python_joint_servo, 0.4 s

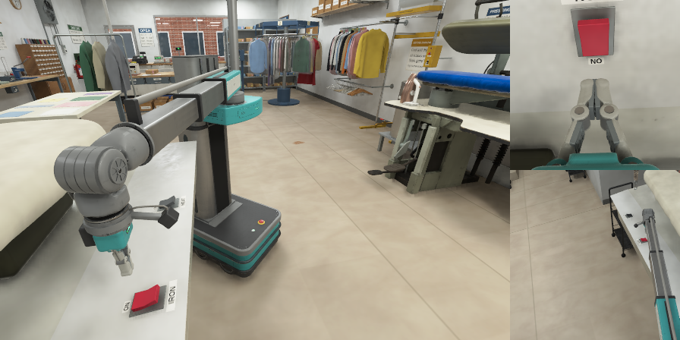R joints 63 290 277 0 -90 -107, 531 -931 965, 0 0 -100, 70 -71 0, 0. Torso joints 660. Camera 901 -1070 1314, -49 75 -44, 84 54 -2
arm.servo_j([1.094, 0.290, 0.277, 0.001, -1.572, -1.872])
arm.gripper.move(0.000)
torso.move(0.660)

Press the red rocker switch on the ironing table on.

torso.move(0.687)
